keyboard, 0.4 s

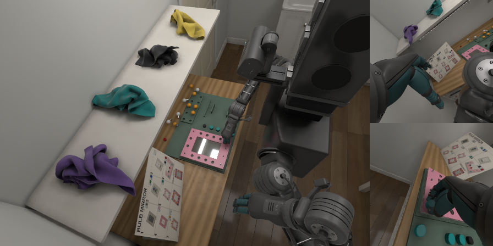R 144 1195 624, 1 100 0, -59 0 -81, 15, tips 9 32 124, 24 59 125, 7 65 126, -10 43 56. L 141 675 120, 0 100 0, 93 0 -36, 96, tips 15 12 123, 21 -106 124, 4 -106 125, -13 -107 122. Base. Camera 1250, -9 84 54, 99 11 0

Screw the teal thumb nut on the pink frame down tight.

R> d1 r1 s1 e40 x15 thumb 3 1 -1 index 0 1 1 middle 0 -1 -1
